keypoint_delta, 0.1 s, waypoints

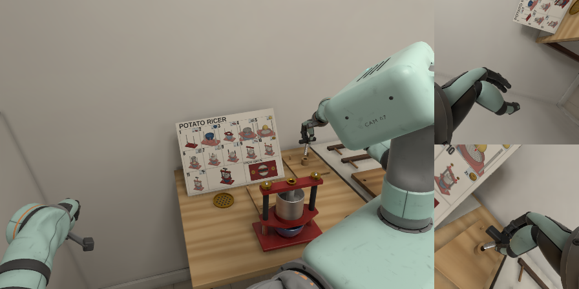R 343 605 1040, 0 100 0, -29 0 96, 14, tips 13 22 104, 18 50 105, 4 49 106. L -381 474 474, -36 90 24, 6 28 -96, 34, tips 12 -16 104, 18 -63 105, 4 -63 105. Base. Camera 745, -3 50 86, 100 7 0

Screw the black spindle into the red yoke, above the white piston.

R497480493498500514502500487t501516495i499491497m500493497 L500500498500501497501498505t500500500i500500500m500500500 B500501500
